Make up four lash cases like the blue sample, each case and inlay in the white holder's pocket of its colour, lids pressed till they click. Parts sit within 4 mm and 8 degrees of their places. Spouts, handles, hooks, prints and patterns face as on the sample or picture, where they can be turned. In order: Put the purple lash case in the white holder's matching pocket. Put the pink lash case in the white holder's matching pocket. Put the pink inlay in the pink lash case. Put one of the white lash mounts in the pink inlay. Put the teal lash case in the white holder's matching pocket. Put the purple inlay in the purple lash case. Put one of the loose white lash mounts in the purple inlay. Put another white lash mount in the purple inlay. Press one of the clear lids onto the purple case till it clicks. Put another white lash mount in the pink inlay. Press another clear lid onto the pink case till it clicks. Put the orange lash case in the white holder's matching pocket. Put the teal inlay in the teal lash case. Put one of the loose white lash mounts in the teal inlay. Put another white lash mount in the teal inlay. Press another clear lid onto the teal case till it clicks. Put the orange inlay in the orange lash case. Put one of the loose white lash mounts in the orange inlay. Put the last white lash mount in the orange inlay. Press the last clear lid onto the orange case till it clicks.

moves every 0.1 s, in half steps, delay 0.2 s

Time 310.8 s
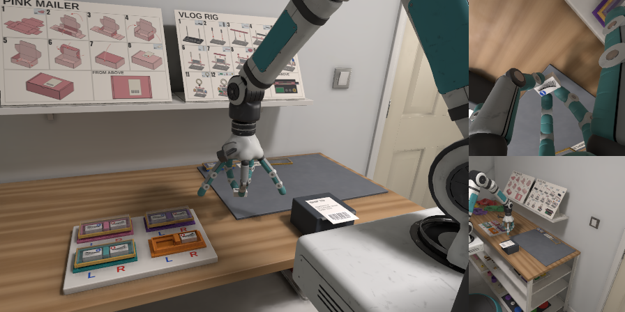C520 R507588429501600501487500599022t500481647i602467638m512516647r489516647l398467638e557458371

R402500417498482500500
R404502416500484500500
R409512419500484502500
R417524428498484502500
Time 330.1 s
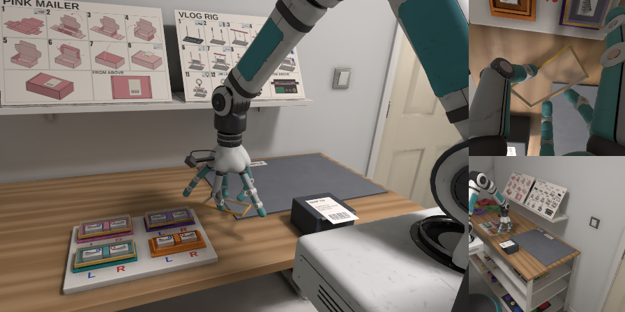C520 R499593423501600501538499593055t500465647i602467638m521529647r479529647l393465635e552461371

R420500421498430500500
R433508435498442502500
R453514455500460502500
R476514474500478502500
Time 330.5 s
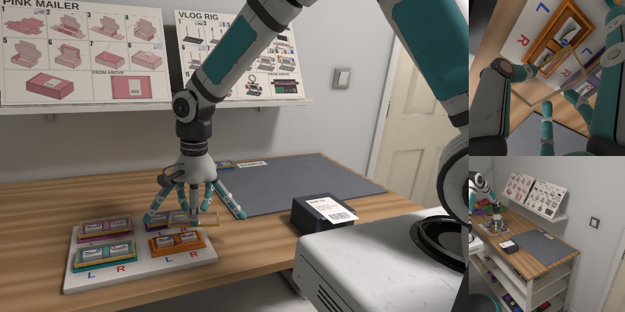C520 R480593405501600500484500599055t500465647i602467638m521529647r479529647l393465635e544462365

R492506490498490502500
R502500498498498500500
hold
hold
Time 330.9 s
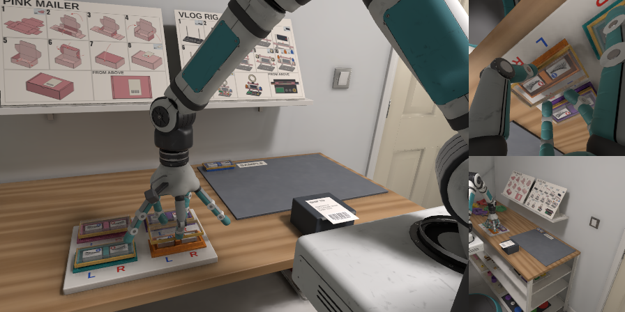C520 R473596399500600500464500593055t500465647i602467638m521529647r479529647l393465635e540464363

R504508501
R507518503
R506522501
R504516499
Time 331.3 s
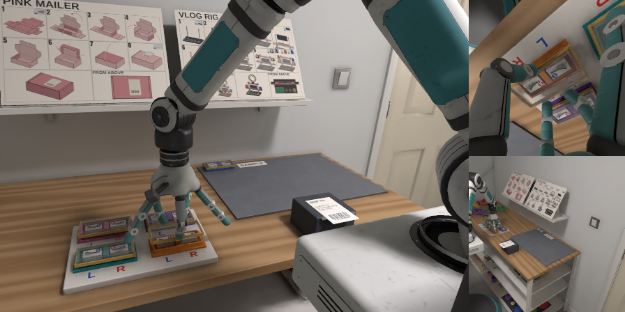C520 R473597399500600500464500593055t500465647i602467638m521529647r479529647l393465635e539465364

R502510498
R502506500
hold
hold
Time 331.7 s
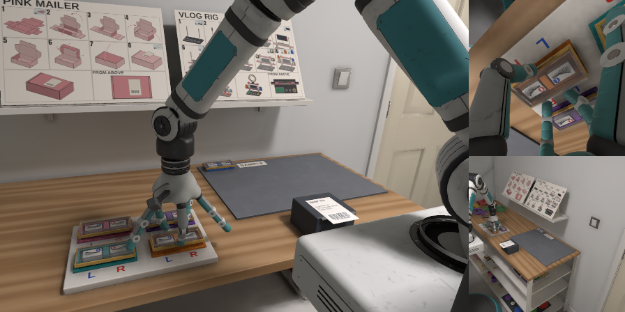C520 R474601399500600500464500593055t500465647i602467638m521529647r479529647l393465635e537466365

hold
hold
hold
R504498499t500504499m499497499r500496499
hold
R504498499
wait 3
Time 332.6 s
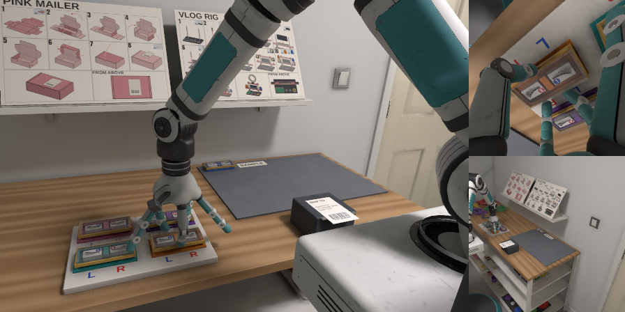C520 R474601399500600500464500593055t500465647i602467638m521529647r479529647l393465635e537466365

R504502499
R504508499
R504514499
R504518499
R503524497
R503526497t500505499m498498500r502498500
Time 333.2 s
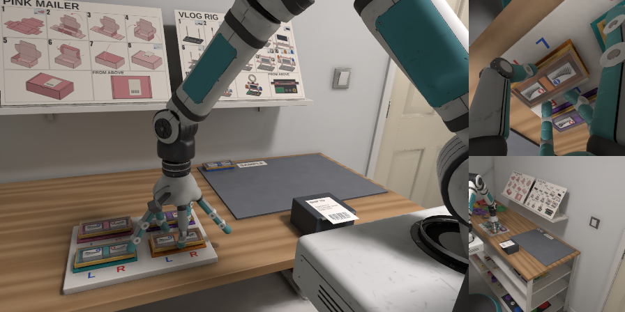C520 R474602400500600500464500593054t500465647i602467638m521528646r479528646l393465635e537467365

R504526499
hold
hold
R504508499t500503500m500499500r501499500
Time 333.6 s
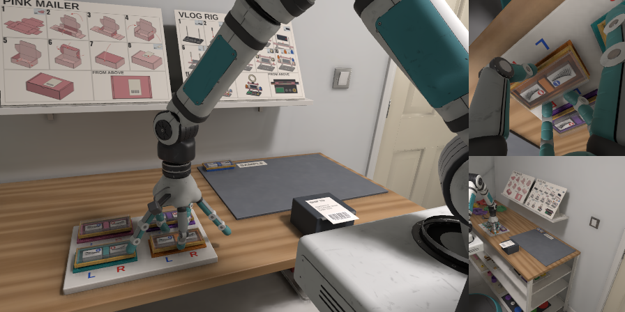C520 R474603399499600500464500593055t500464647i603466637m520529646r480529646l393465635e536467366

R504496499t500501500m500499500r500499500
R504494499t500499500m501500500r499500500
Rt500498500m501501500r499501500
hold
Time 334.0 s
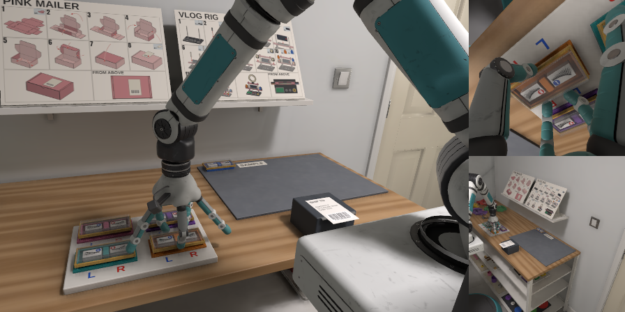C520 R474602399500600500464500593055t500464647i602466638m520529646r480529646l393465635e537467365

Rt500498500m501501500r499502500
Rt500497500m502503500r498503500
Ri501500499r498502500
R502494500i505498496l497499497
R503474497i508498494m501501500l496499496
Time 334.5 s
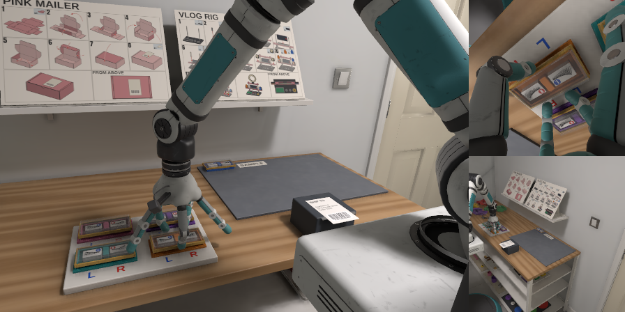C520 R474602399500600500464500593061t500461647i602466638m522531646r478532646l393465635e537467365

R506452490i508498494l495498495
R514430468i506498495m501500500
R523420446i503499497l497499498
R531424428
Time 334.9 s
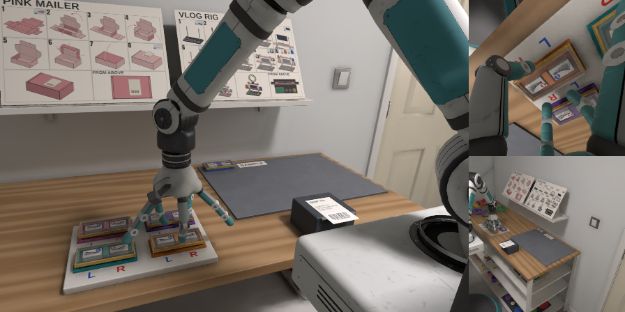C520 R474595398500600500464500593064t500460647i611464631m523533646r477532646l389464631e540464364

R534434421i501500499
R528450432i503499497
R520466453
R511484477
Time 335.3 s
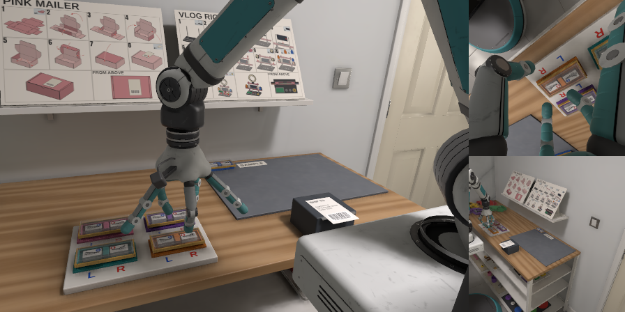C520 R480580383500600500464500593064t500460647i610464632m524533646r477532646l387463629e553455353

R505494493
hold
hold
hold
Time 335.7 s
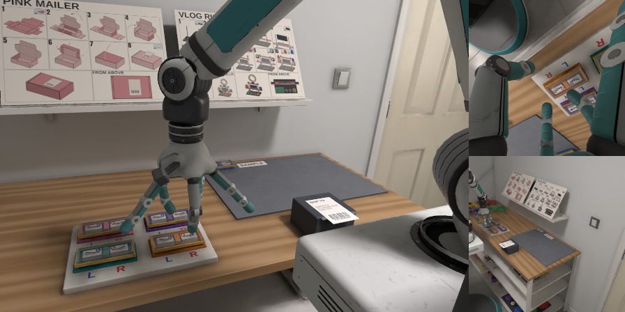C520 R482577378500600500464500593064t500460647i611464630m524533646r477532646l387463629e558452349

hold
hold
hold
hold
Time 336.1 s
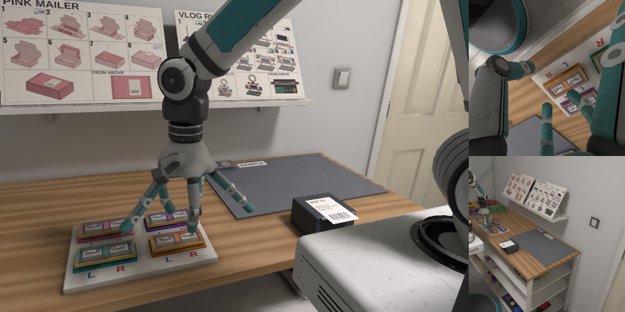C520 R482577378500600500464500593064t500460647i612464630m524533646r477532646l387463629e558452349

hold
hold
hold
hold
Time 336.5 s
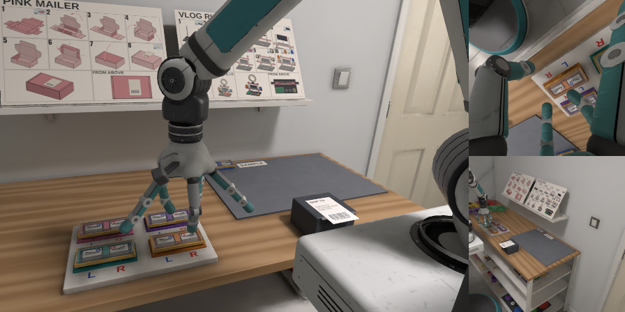C520 R482577378500600500464500593064t500460647i612464630m524533646r477532646l387463629e558452350

done
